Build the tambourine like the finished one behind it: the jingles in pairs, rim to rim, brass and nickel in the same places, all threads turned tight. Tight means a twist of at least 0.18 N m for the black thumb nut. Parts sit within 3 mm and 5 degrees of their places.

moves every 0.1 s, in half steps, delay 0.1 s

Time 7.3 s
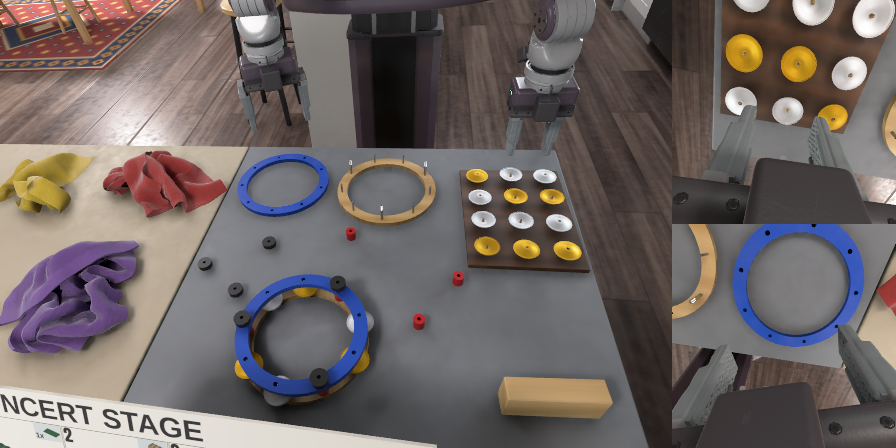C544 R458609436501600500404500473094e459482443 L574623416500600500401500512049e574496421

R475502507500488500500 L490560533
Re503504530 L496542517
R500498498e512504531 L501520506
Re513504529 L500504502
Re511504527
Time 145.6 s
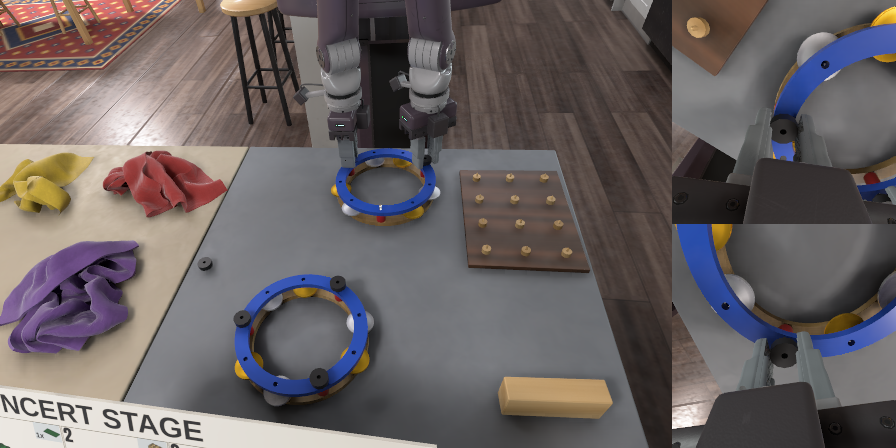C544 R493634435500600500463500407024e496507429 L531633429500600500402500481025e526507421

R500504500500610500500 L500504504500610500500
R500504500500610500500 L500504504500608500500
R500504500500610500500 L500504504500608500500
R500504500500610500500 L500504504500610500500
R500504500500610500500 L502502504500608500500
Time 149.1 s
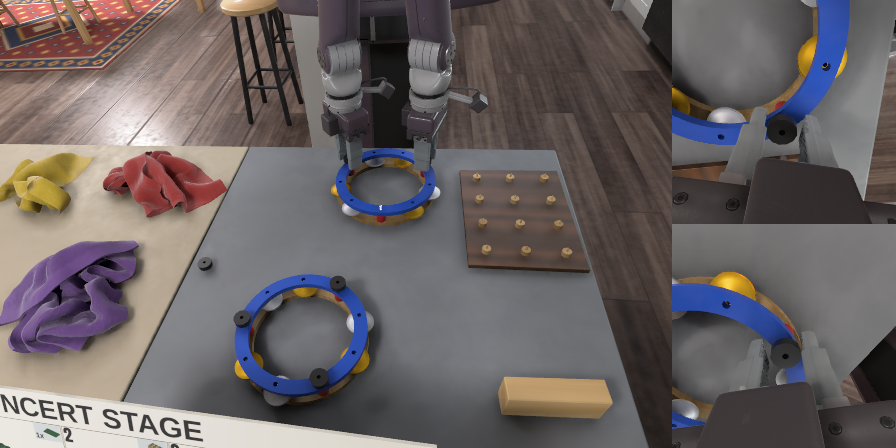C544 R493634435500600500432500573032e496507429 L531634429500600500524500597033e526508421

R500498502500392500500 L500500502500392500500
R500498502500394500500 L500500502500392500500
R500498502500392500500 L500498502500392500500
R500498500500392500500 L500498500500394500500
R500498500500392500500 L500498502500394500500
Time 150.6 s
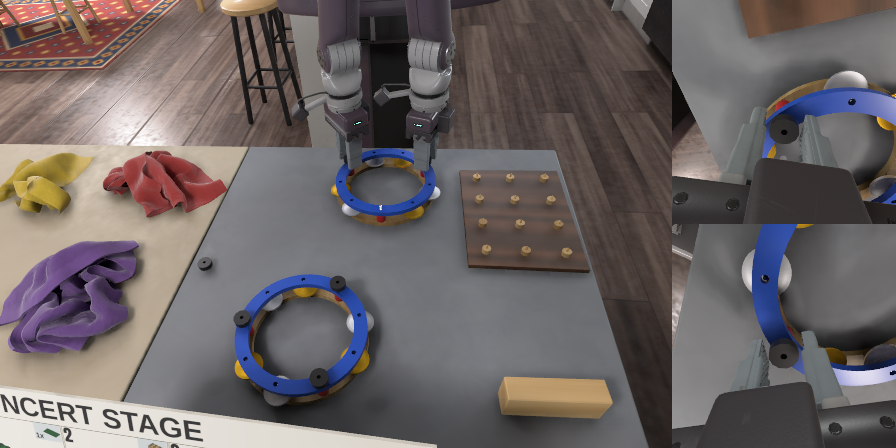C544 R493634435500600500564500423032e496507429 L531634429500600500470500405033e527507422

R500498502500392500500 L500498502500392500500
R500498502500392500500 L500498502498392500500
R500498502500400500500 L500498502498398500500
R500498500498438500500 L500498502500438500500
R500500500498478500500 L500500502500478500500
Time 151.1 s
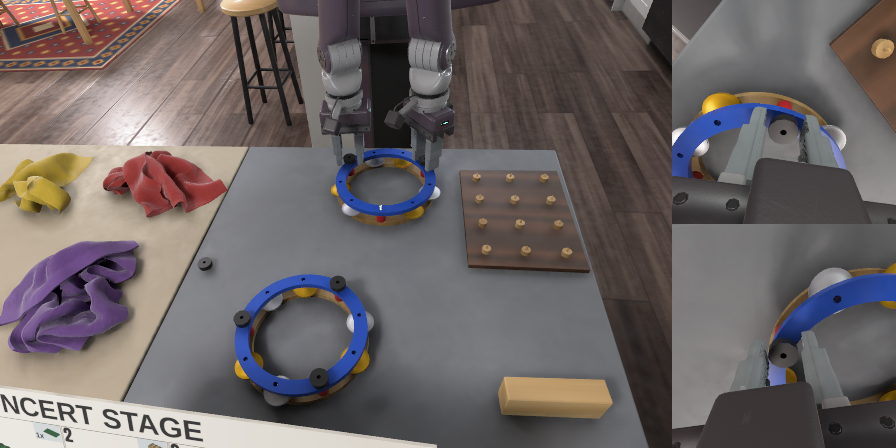C544 R493634435500600500600500508032e496507429 L531634429500600500561500421033e527507422

R500500502500496500500 L500500502
R500498502500500500480 L500498502500502500480
L500498502
L500500502500500500500
hold
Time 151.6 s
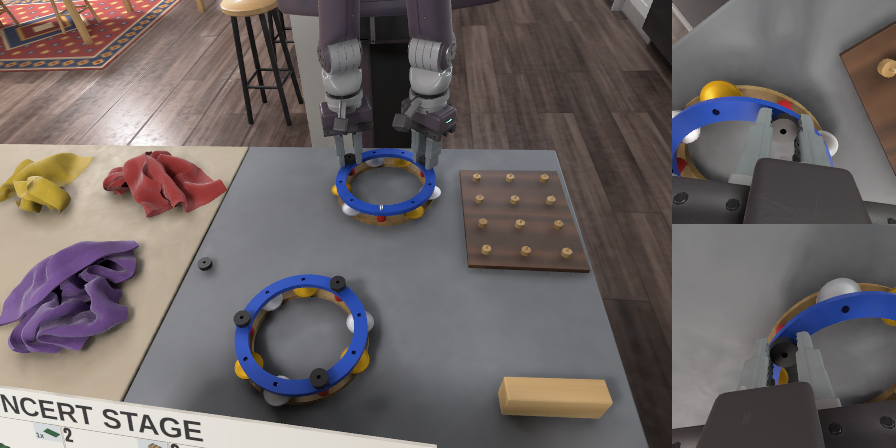C544 R493634435500600500599500513024e496507429 L532634429500600500564500423023e527507422

R500498502500508500500 L500500502500508500500
R500498502500546500500 L500500502500546500500
R500500502500586500500 L500500502500586500500
R500500500500604500500 L500500502500604500500
R500498500500608500500 L500500502500608500500
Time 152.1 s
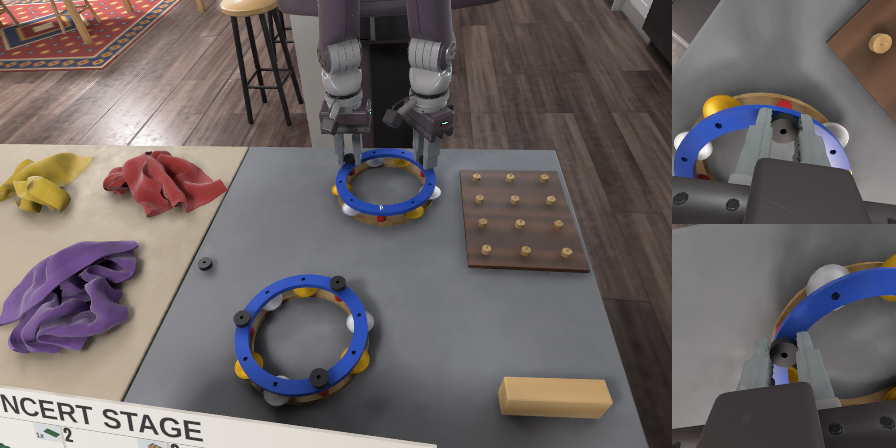C544 R493634435500600500595500469024e496507430 L532634429500600500525500403023e527507422

R500500500500608500500 L500500502500608500500
R500500500500608500500 L500500500500606500500
R500500500500608500500 L500500500500608500500
R500498500500608500500 L500500500500608500500
R500500500500608500500 L500500502500608500500
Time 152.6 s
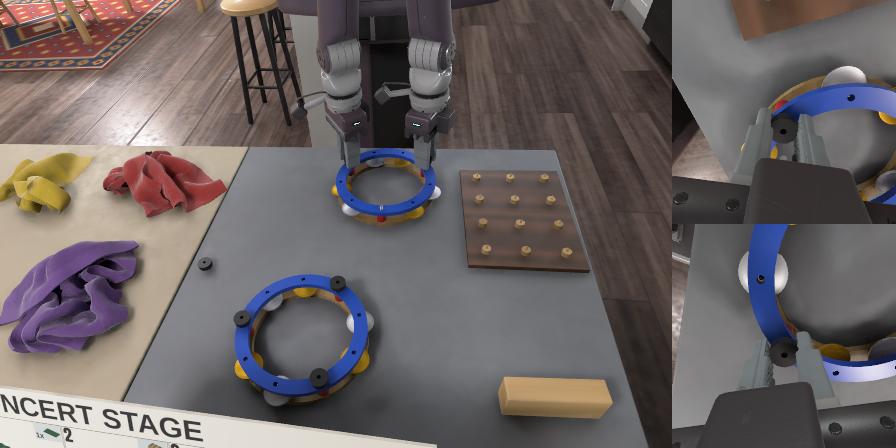C544 R493634435500600500522500403024e496507429 L532634429500600500430500429023e527507422

R500500502500608500500 L500500502500606500500
R500500502500608502500 L500500502500608500500
R500498502500608502500 L500500502500608500500
R500500502500608500500 L500500502500608500500
R500500502498608500500 L500500502500608500500
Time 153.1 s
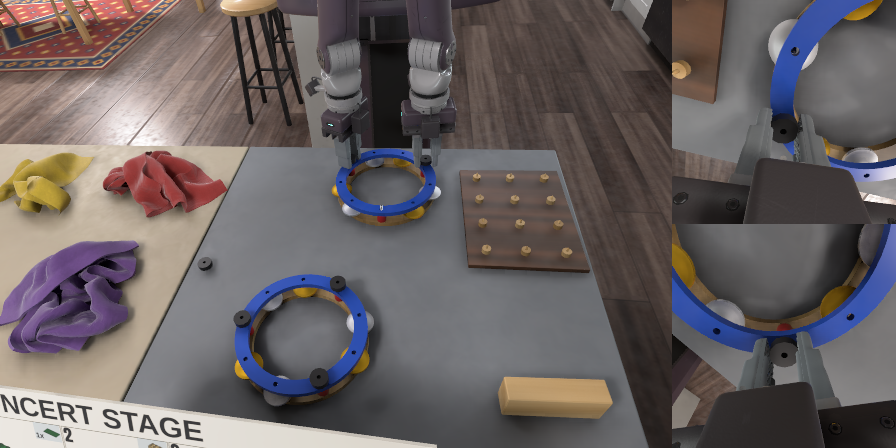C544 R493634435500600500428500431024e496507429 L532634429500600500403500523023e527507422

R500500502498608500500 L500500502500606500500
R500498500500608500500 L498500502500606500500
R500500500500608502500 L498500502500608500500
R500500502500608502500 L500500502500610500500
R500498502500608500500 L500500502500610500500
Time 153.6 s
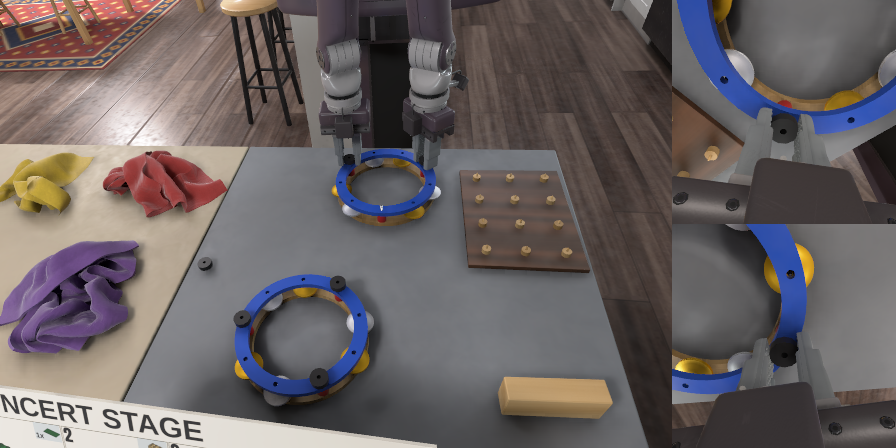C544 R493634434500600500403500526024e496507430 L532634429500600500469500595023e527508422

R500498502500608500500 L500500502500608500500
R500498502500608500500 L500500502500608500500
R500498502500608500500 L500500502500608500500
R500498502500608500500 L500500502500606500500
R500498502500608500500 L500500502500606500500
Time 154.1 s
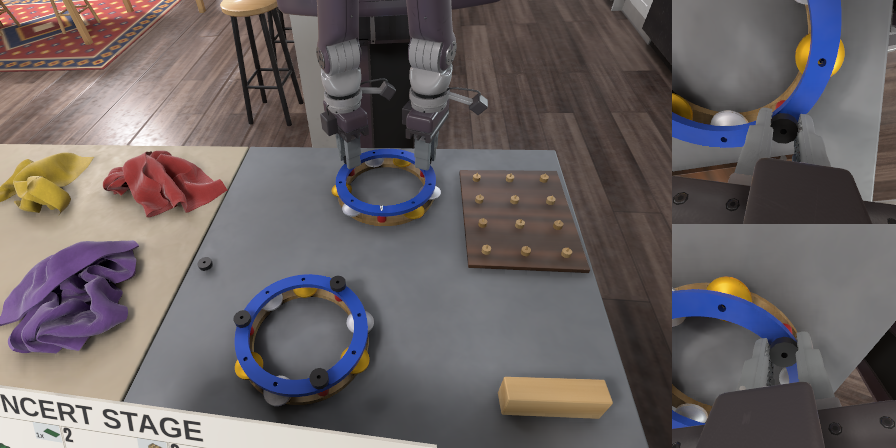C544 R493634434500600500473500596024e496507430 L532634429500600500565500576023e527507422

R500498502500608500500 L500500502500608500500
R500498502500608500500 L500500502500608500500
R500498502500608500500 L500500502500608500500
R500498502500600500500 L500500502500600500500
R500498502500564500500 L500500502500564500500
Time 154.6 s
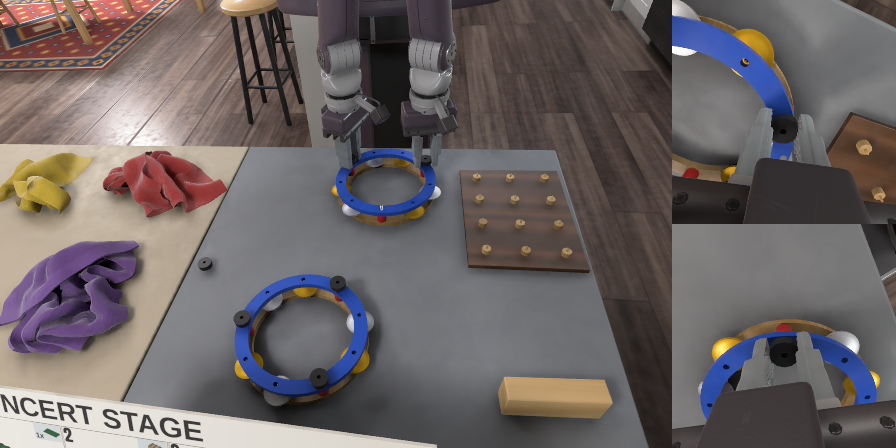C544 R493634434500600500568500574024e496507430 L531634429500600500599500484023e527507422

hold
Le486502485
Le486502485
hold
Le493500495
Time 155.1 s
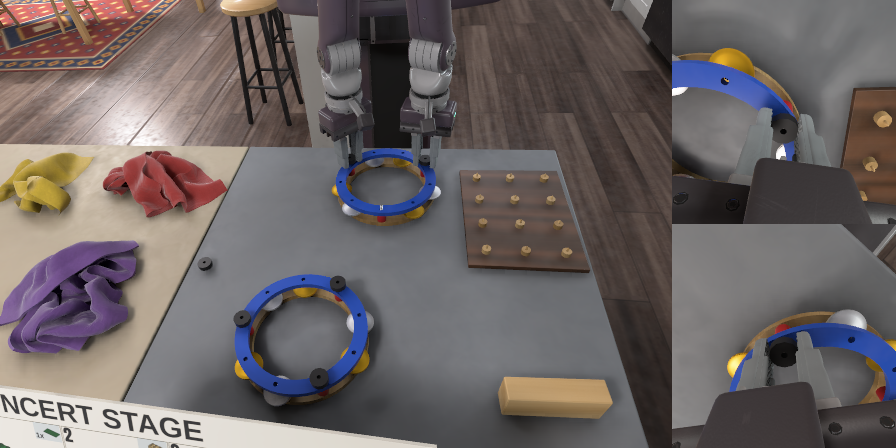C544 R493634434500600500580500560024e496507430 L531634429500600500594500466023e526508421

hold
hold
R500498502500500500510 L500500502500500500510
R500498502500500500508
hold
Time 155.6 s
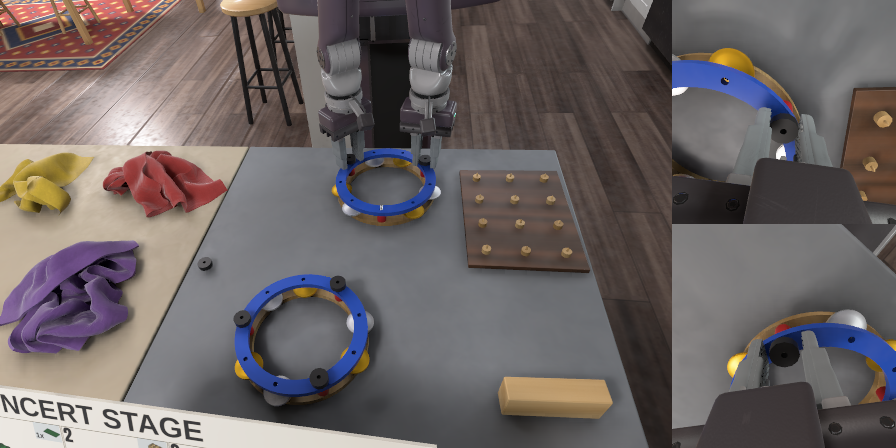C544 R493634434500600500580500560032e496507430 L531634429500600500594500466033e526508421

hold
R500500502500492500500 L500498502500492500500
R500500502500454500500 L500498502500454500500
R500498502500414500500 L500498500500414500500
R500498502500398500500 L500498500500398500500
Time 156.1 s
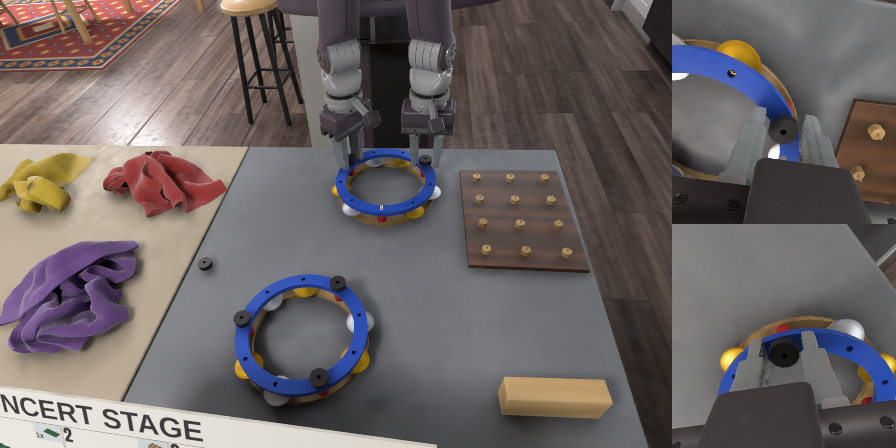C544 R493634434500600500555500583032e496507430 L532634429500600500600500500033e527508421

R500500502500394500500 L500498502500394500500
R500500502500392500500 L500498502500392500500
R500498502500392500500 L500500502500392500500
R500498502500392500500 L500500502500392498500
R500498502500392500500 L500498502500392498500
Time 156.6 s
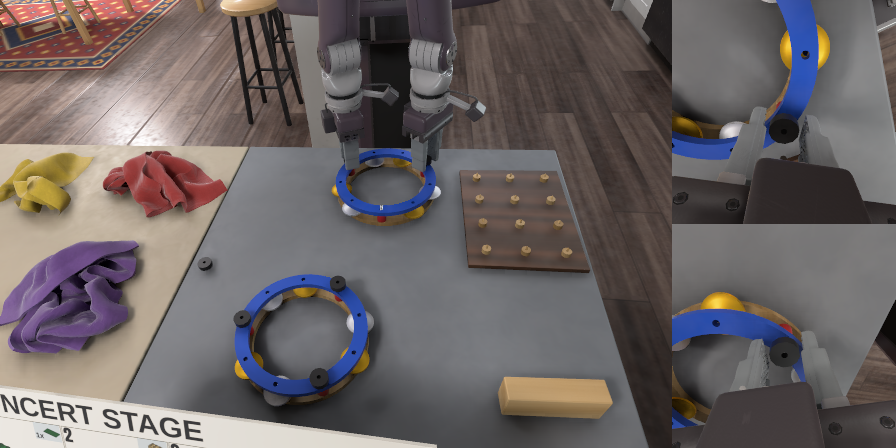C544 R493634435500600500458500591032e496507430 L532634429500600500552500585033e526508421

R500498500500392500500 L500498502500392500500
R498498500500394500500 L500498502500392500500
R500500502500392500500 L500498500500392500500
R500500502500392500500 L500500500500392500500
R500498502500392500500 L500500502500392500500
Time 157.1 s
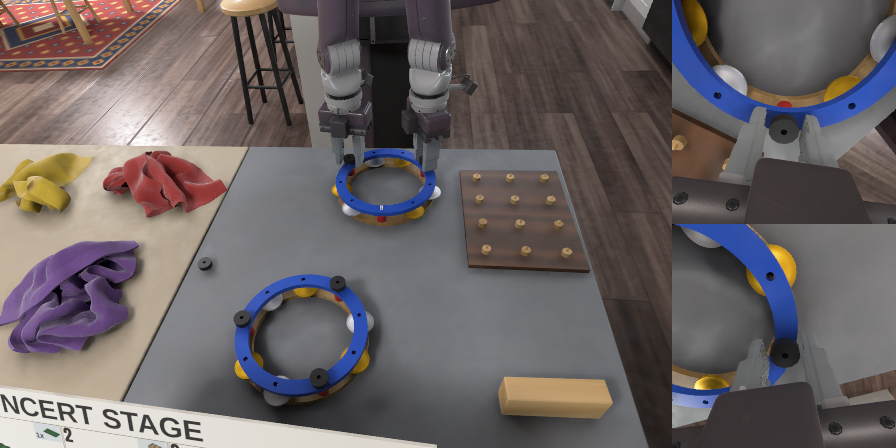C544 R493634435500600500401500510032e496507430 L532634429500600500454500589033e526508421

R500498502500392500500 L500498502500392500500
R500498502500392500500 L500498502500392500500
R500500502500392500500 L500498502500394500500
R500500502500392500500 L500498502498392500500
R500498502500392500500 L500500502498392500500
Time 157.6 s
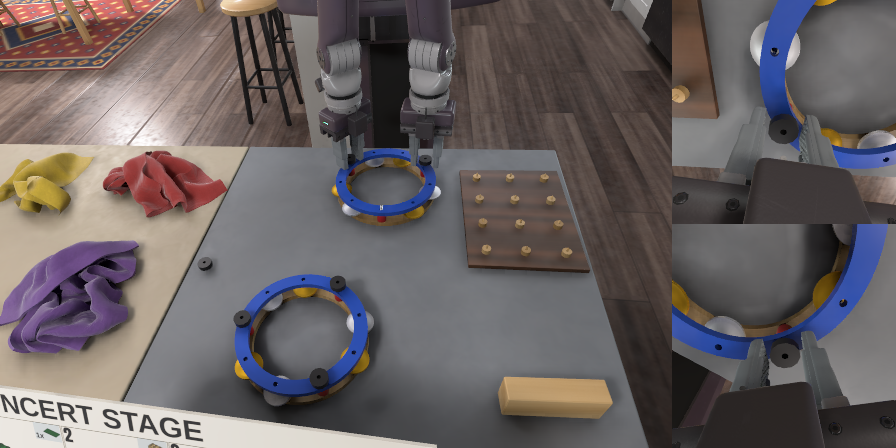C544 R493634435500600500440500420032e496507430 L532634429500600500400500506033e526508422

R500498502500394500500 L500500502500394500500
R500498502500394500500 L500498500500394502500
R500498500498392500500 L500498500500392502500
R500498500498392500500 L500498502500392500500
R500500502500392500500 L498498502500392500500
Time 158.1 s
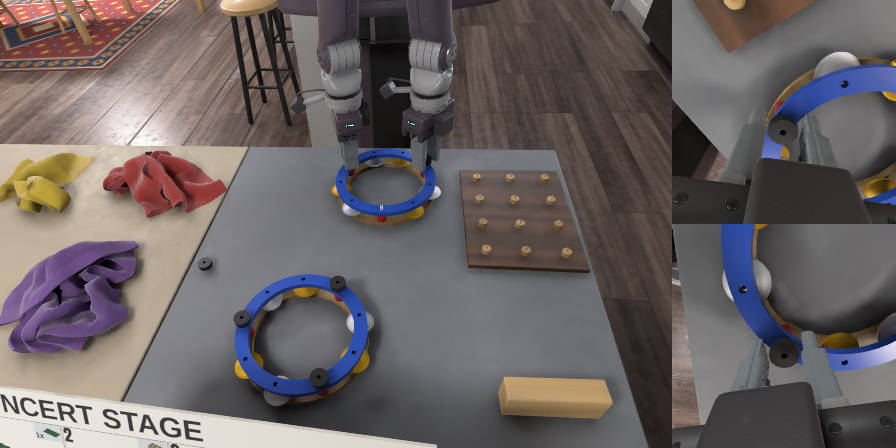C544 R493634434500600500538500407032e496507430 L532634429500600500444500417033e527508422

R500500502500394500500 L498498502500394500500
R500498502500394500500 L500500502500394500500
R500498502500392500500 L500500500500392500500
R500498502500392500500 L500498500500392500500
R500498502500400500500 L500498502500400500500
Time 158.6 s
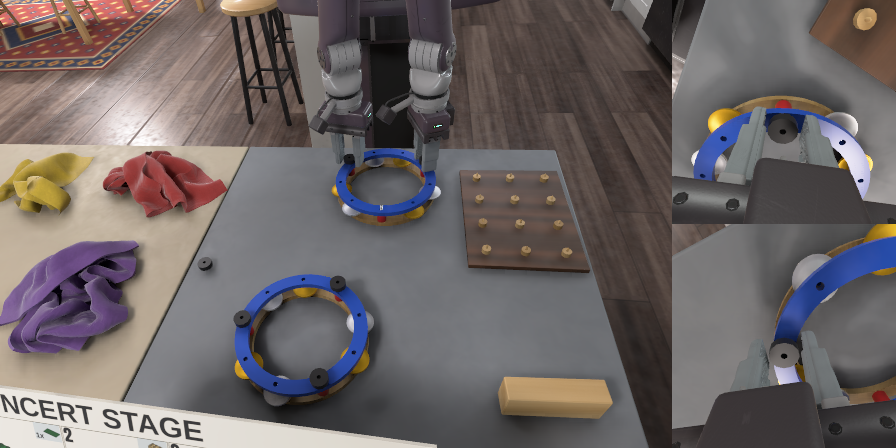C544 R493634435500600500599500484032e496507430 L531634429500600500541500409033e527508421

R500498502500438500500 L500498502500438500500
R500500502500480500500 L500498502500480500500
Re501502492 Le491502493
R500498500500500500481 L500500502498500500480
R500498500
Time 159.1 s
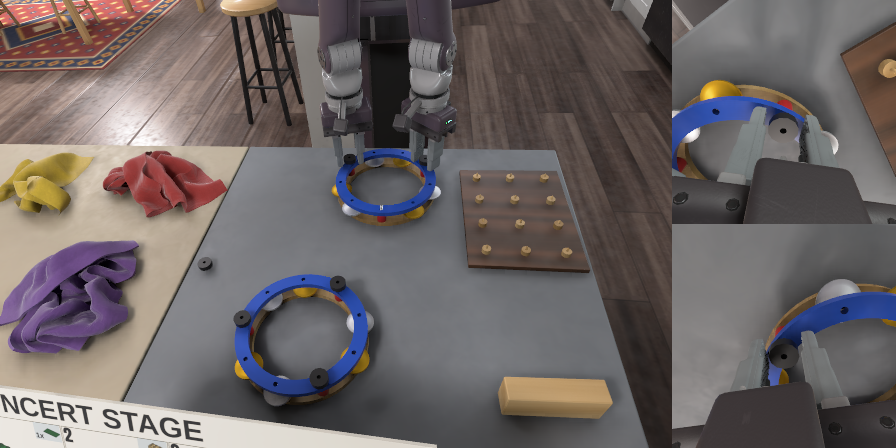C544 R493634435500600500599500512032e496507429 L531634429500600500565500424025e526508421

hold
hold
R500500502498508500500 L500498502500508498500
R500500502498546500500 L500498502500546498500
R500500502500586500500 L500500502500586500500
